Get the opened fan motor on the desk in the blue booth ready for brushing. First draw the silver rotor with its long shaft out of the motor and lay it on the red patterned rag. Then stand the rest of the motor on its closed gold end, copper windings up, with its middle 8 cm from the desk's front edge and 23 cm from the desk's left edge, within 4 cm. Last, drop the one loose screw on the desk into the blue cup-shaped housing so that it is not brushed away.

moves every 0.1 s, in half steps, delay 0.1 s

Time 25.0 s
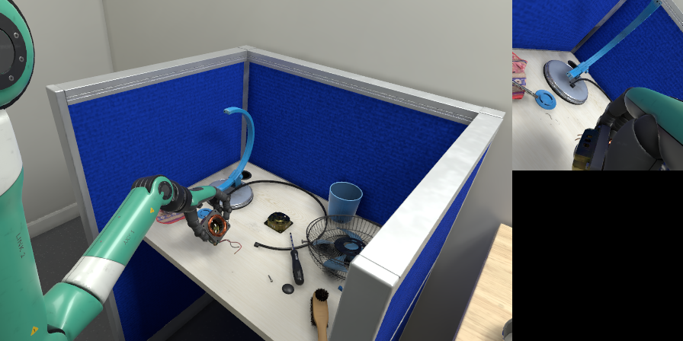C532 R472667439536593505543479588064t521514654i530597654m505600655

R472508505483486471500
R471510507485484473500
R471512504486484471500
R471512504486486471500
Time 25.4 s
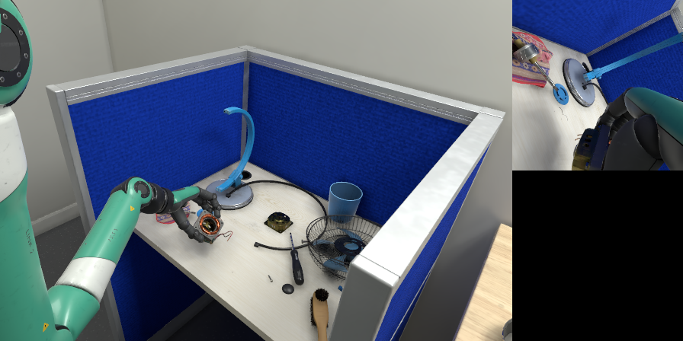C532 R467668440556583500528481594064t522514654i530597654m505600655

R471512504486486471500
R472512502484484470500
R473512501483484471500
R473512503485486473500
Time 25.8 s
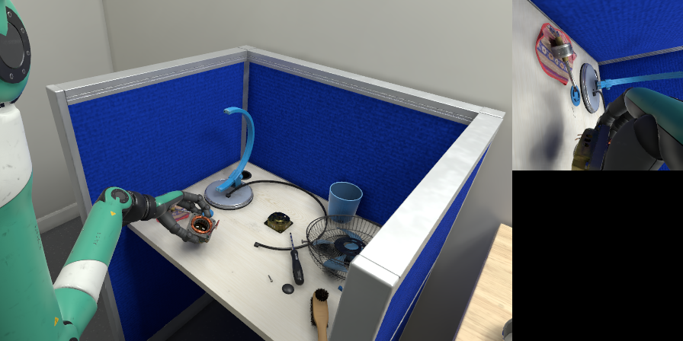C532 R461671440574567499513486598064t522514654i530597654m505600655

R473512503486486471500
R474514502486486471500
R479518502489488478500
R486524503491492484500
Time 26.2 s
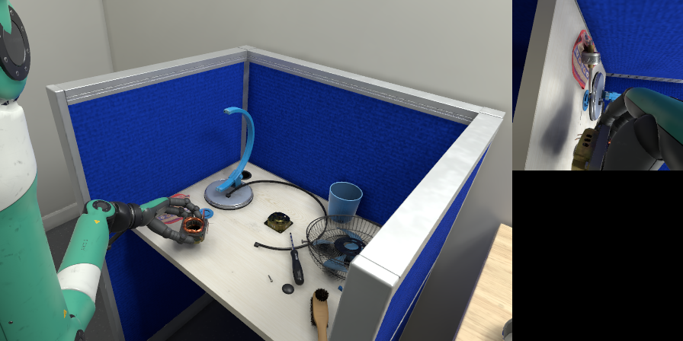C532 R456673441587549502500496600064t522514654i530597654m505600655

R493526500
R497524501498498499500
R500516500
R500508500
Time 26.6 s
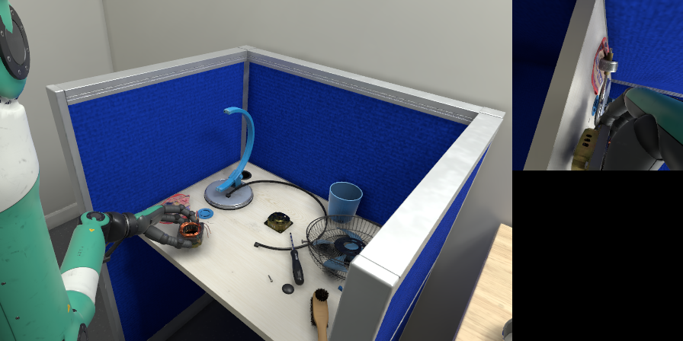C532 R454678441591542503496500600064t522514654i530597654m505600655

R498502499
Rt502541491i499473495m501487497
hold
hold
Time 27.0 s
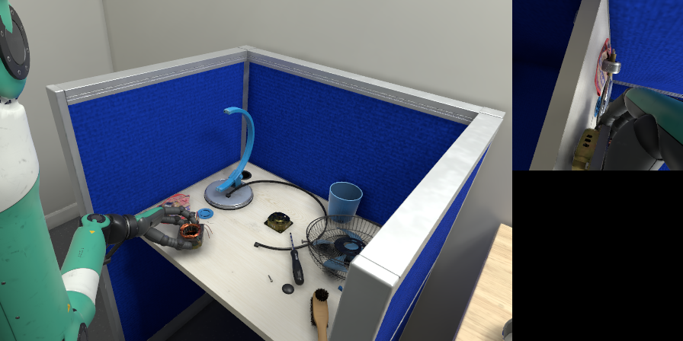C532 R454679441591542504496500600064t521514654i530597654m505600655

R500502500t501521497i499486498m501493498
Rt501500500i500499500m500499500
Rt501499500i500501500m500501500
Rt501499500i500501500m500501500
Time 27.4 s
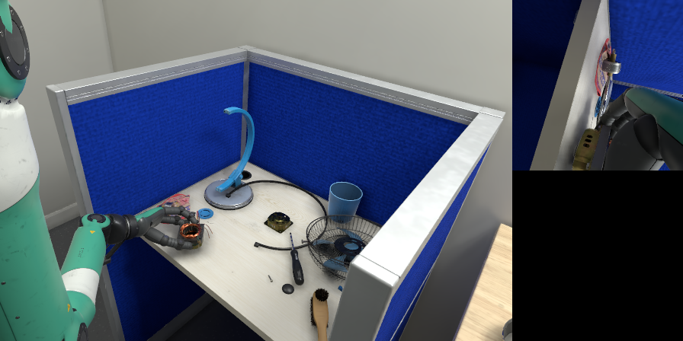C532 R454680441590542504496500600066t521513653i530598655m505601655

Rt500499500i500502500m500502500
Rt500498500i500502500m500502500
Rt500493500i500509500m500508500
Rt500489500i500513500m500512500
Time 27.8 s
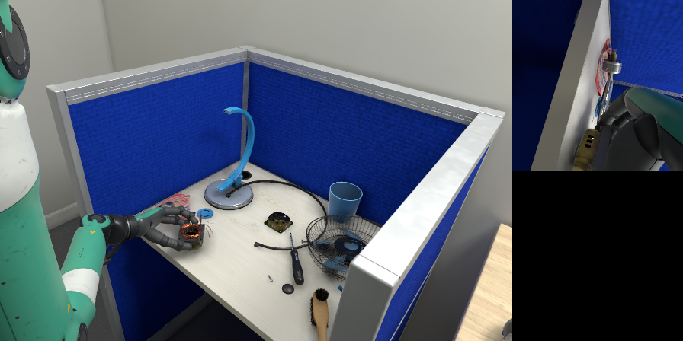C532 R454680441590542504496500600071t521511653i530601655m505603655

Rt500487500i500516500m500516500
Rt500490500i500512500
Rm501505500
hold
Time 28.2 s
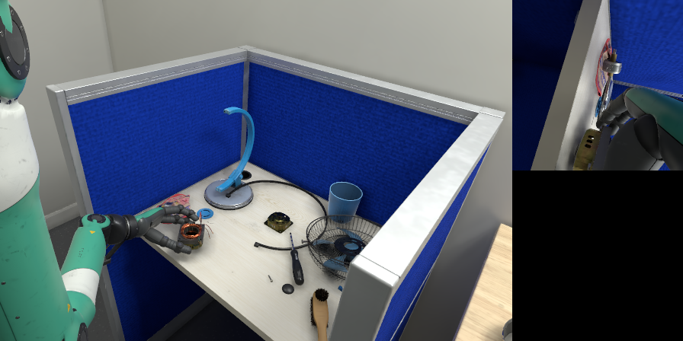C532 R454680441590542504496500600101t521497653i530618655m505620655

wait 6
R498498499
R491494499
R478490500
R464484499
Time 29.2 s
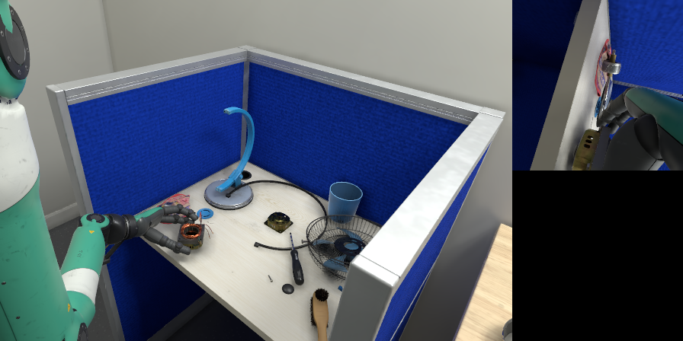C532 R453679441590542504496500600105t521495653i530620655m506621655

R450476499
R438470498
R442472499
R458480500498502499500
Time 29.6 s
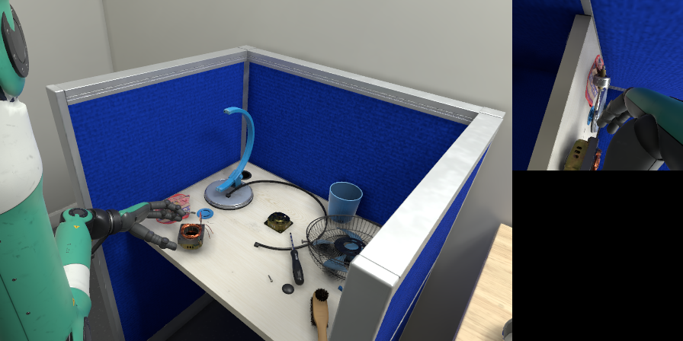C532 R443674441591542504496500600105t521495653i530620655m506621655

R477490501
R490496500
hold
hold
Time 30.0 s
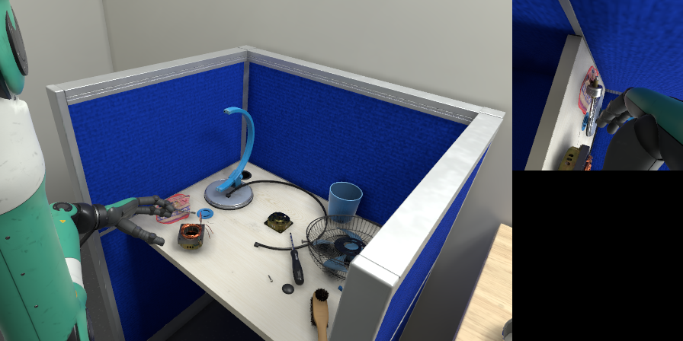C532 R437672440591542503497500600105t521495653i530620655m506621655

hold
Ri499501500m500492499
Rt500497500i496504500m500466490
Rt501493499i494507499m501442465
Rt500492498i493507498m502447446
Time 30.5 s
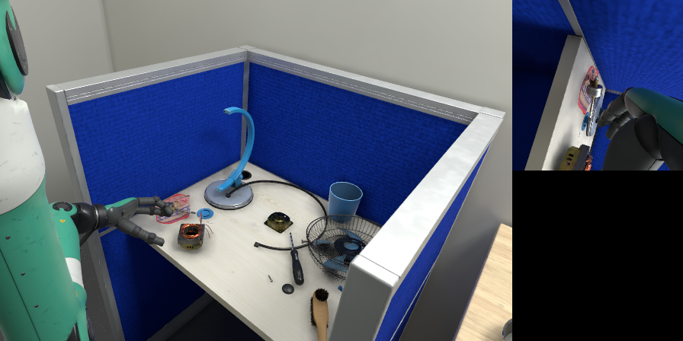C532 R437671440591542503497500600097t521493653i527624655m506596649

Rm502471456
Rt500497499
Rm501498492
Rm500500494
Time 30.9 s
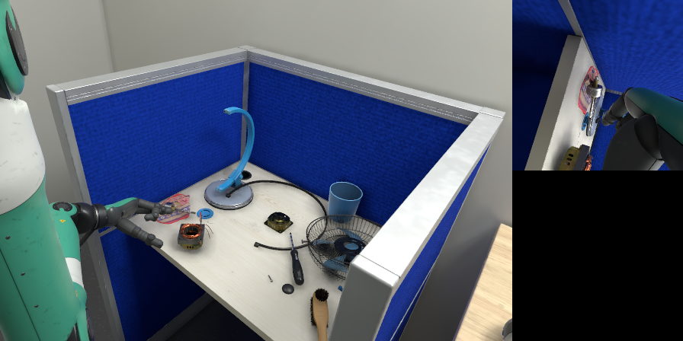C532 R437671440591542503497500600085t521486652i522629653m508554598

hold
hold
hold
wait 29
R507492497503502502500t500508502i500498501
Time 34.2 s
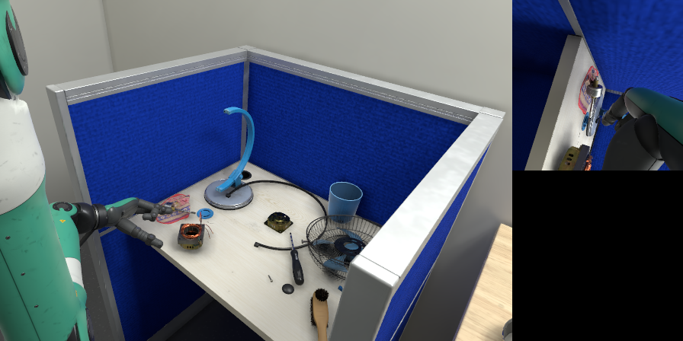C532 R437671440591542503497500600085t521486652i522629653m508554593

R513480495504506505500t500514502i500493502
R524462490508512510500t500516501i500489501
R536448486510516514500t500512500i500489501
R546434483512520518500t500510500i500489500
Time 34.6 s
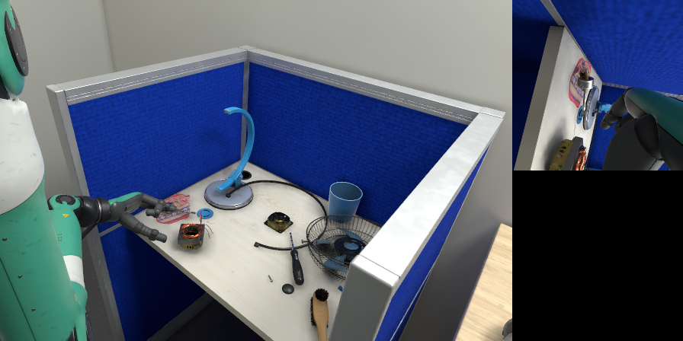C532 R440666439588547499503496600065t521501653i522619655m508554593

R550424481512522521500t500510499i500488500
R553422476514524522500t501512492i500488498
R555426473512524521500t502512485i500489491
R554436472512524521500t502509483i502488483
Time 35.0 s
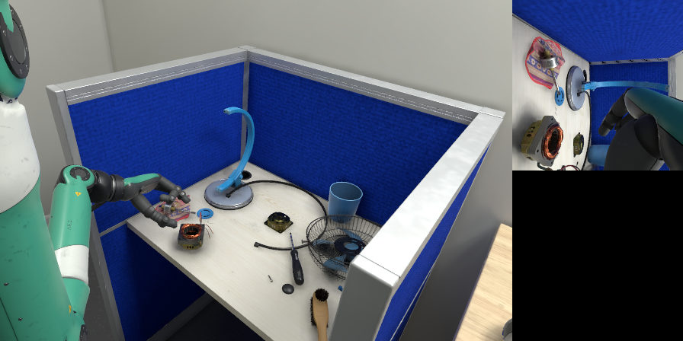C532 R451650434578562491521489597043t522516649i522604653m508554593

R555444470514524519500t502507487i503489483
R558456469514526519500t501510494i503490490
R559472468514526519500t500513498i502490497
R560488469514524519500t499509500i501489500
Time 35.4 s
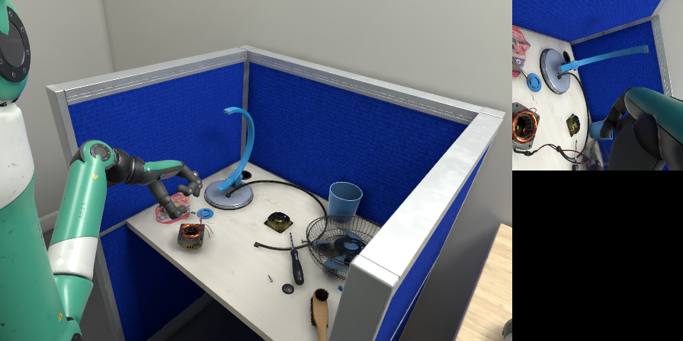C532 R463640427564576484541484590023t524528634i525589635m508554593

R562502470512524521500t500504500i501495500
R564516474512524521500i500495500
R564528474512524521500t500505500i500496500
R565540477514524519500t500500498i501494498m500500499
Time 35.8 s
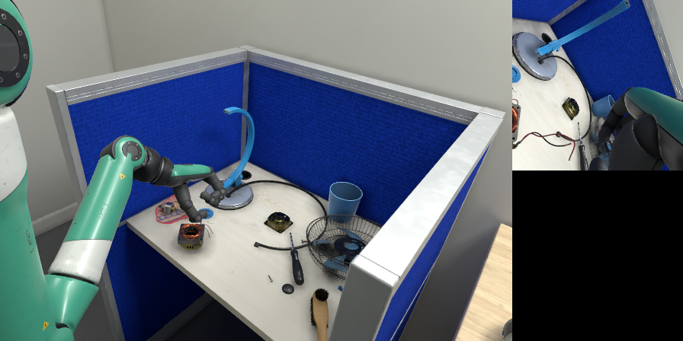C532 R477642420547587482559485579012t524535634i526580636m508554593

R565548480514524519500t500499500i500498500m501500500
R565554480515524520500t500502500
R565556480515524520500m500500501
R568558479516524519500t501505498i501495498m500500499
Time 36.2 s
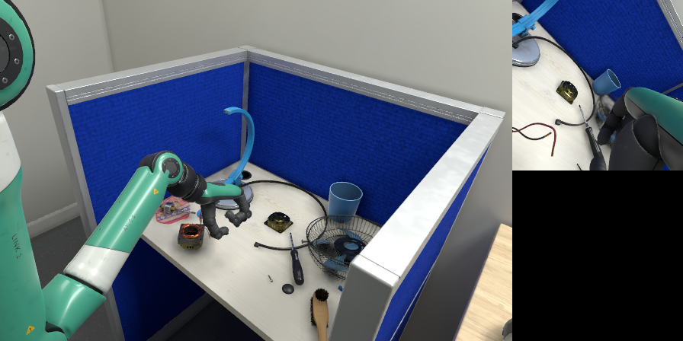C532 R490653416528595485575488565009t524537634i526577635m509554593

R569558482516524519500t500502500i500501500m499500500
R569558482515524517500i500501500
R567558481515524517500
R561552482514522515500
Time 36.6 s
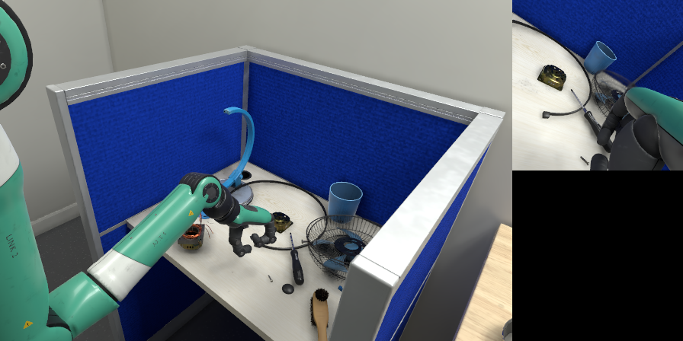C532 R505666412511599492587495549006t524540633i527577635m508554593

R552544485513518514500
R537530489509512508500
R522518493504508505500
R509508497502504501500
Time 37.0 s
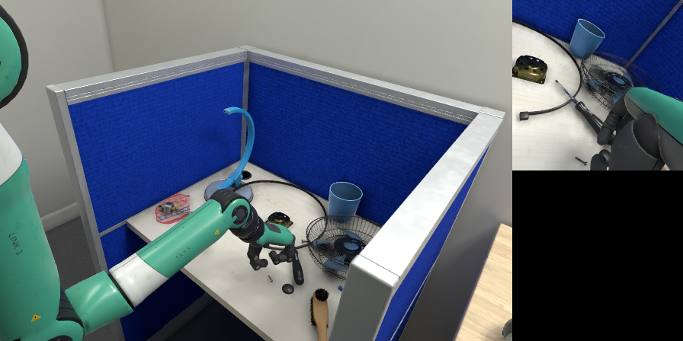C532 R514674409500600500592500538006t524539634i527577635m508554593

R503504499
hold
hold
R499508502
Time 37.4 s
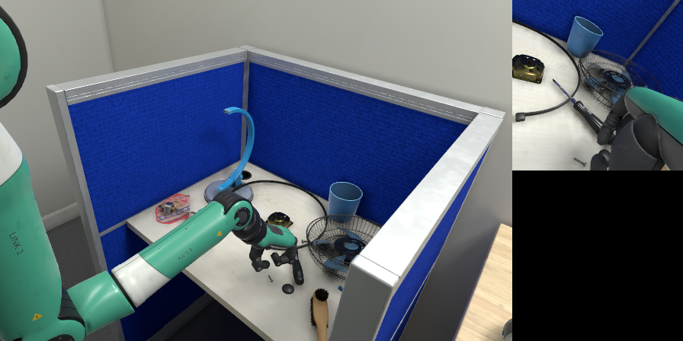C532 R515675409500600500593500537006t524539634i527577635m508554593

R501520503
R499534504500498500500
R501544506
R499546504
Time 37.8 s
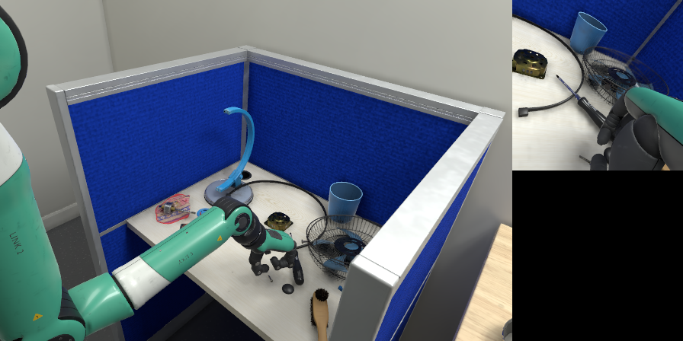C532 R515680410500600500592500538006t524539634i527577635m508554593

R501540503
R500530500
R500520500
R500512500500498500500
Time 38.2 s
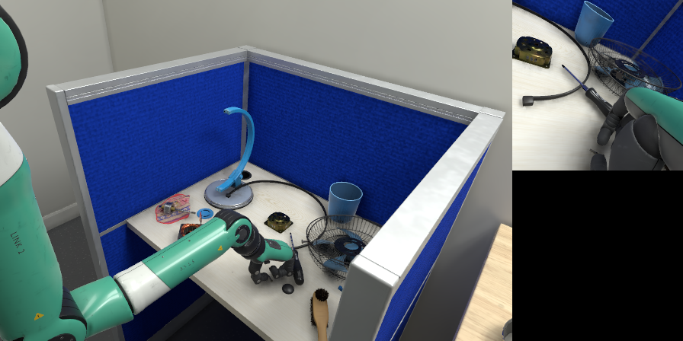C532 R515688410500600500592500538006t524539634i527577635m508554593

R500506500
R500504500
hold
Ri500501501
Rt500499500i499502501
Rt500502500i500499501
Rt500505500i500496501
hold
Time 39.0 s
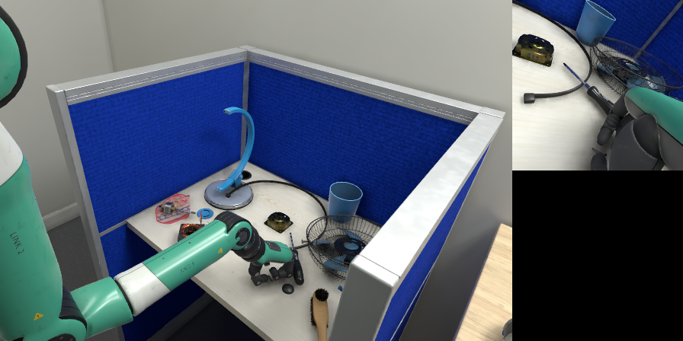C532 R515689411500600500592500539005t524540633i527576635m508554593

Rt500504500i500496501
Rt500503500i500496501
Rt500503500i501496501
Rt500503500i501496501
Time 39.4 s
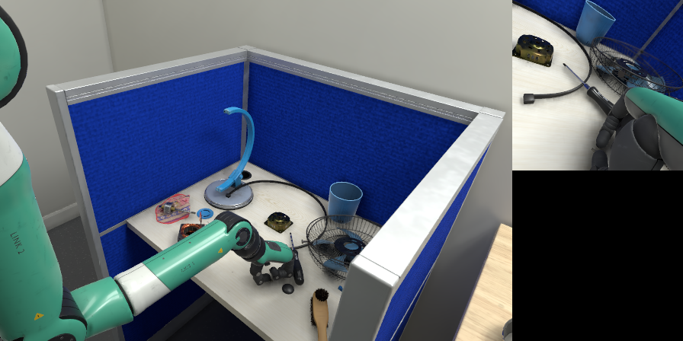C532 R515689411500600500592500539000t524545633i527571635m508554593

Rt500504500i500496501
Rt500504500
R497500498t500500499i499500500
R497496498t500502498i500498499m501500498
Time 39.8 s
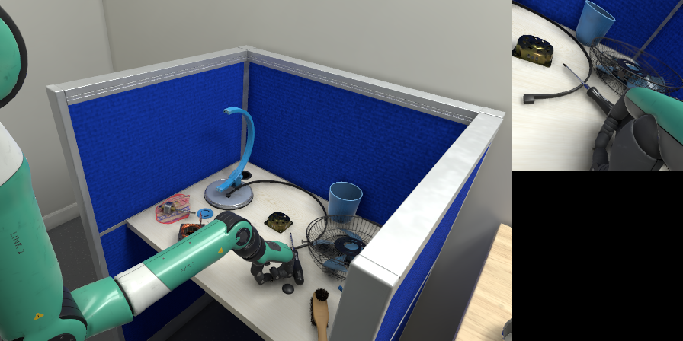C532 R515689411500600500592500539000t524548634i528566635m508554593

R498490499i501497498m501499496
R500482500t501503499
R500480500i501497499m500500496
R500478500m500500496
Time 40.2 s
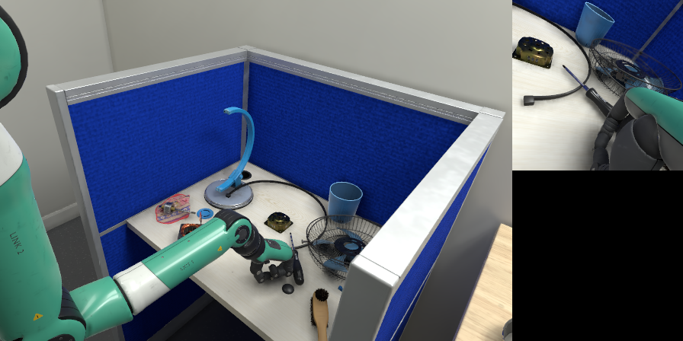C532 R515687410500600500592500539000t524549633i528566635m509553589

R502474501m500500496
R500474500m500500496
R500484500
Ri500497498m500501497
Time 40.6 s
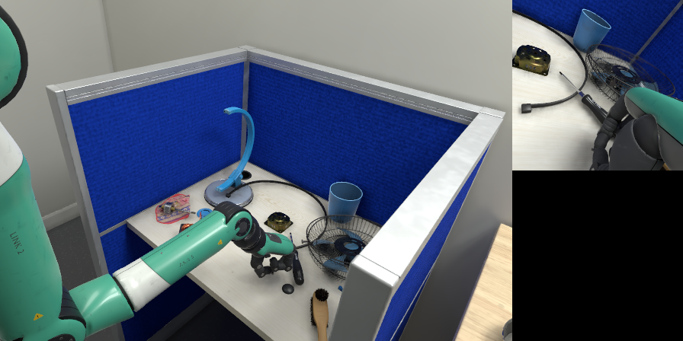C532 R515682411500600500592500539000t524549633i528566636m509554584

hold
hold
R503488502
R507474507500502500500
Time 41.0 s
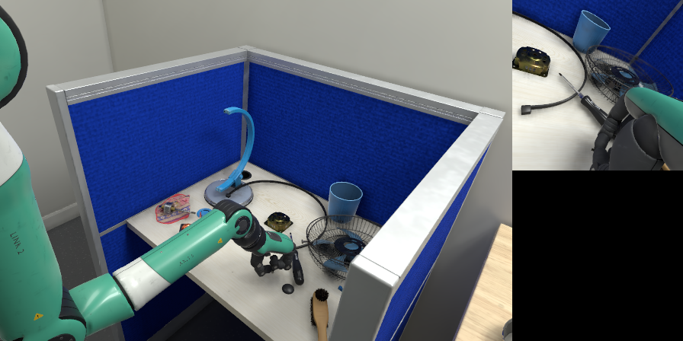C532 R515681411500600500592500539000t524549633i528566635m509555582

R514456515500504500500
R520442524500504500500
R533428537500504500500
R541422546500506500500
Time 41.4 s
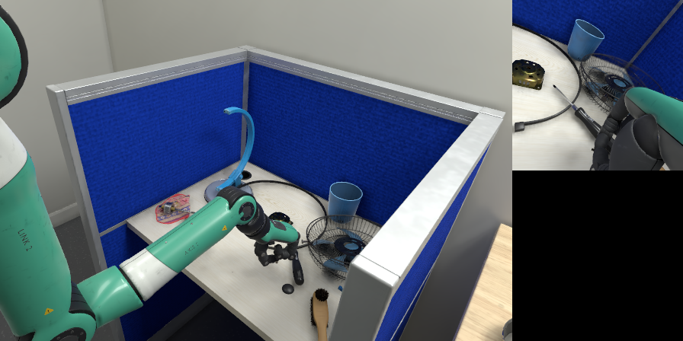C532 R518672414500600500593500537000t524549633i528566635m509555582

R549422556499506502500
R553428561499506502500
R558440564500506500500
R561452567500506500500
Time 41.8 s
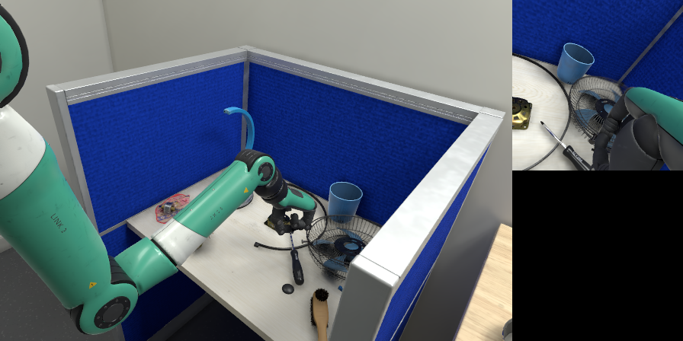C532 R528656426500600500595500533000t524549633i528566635m509555582

R566468573500506500500
R570482578501504498500
R571492581501504498500
R572498582501506498500
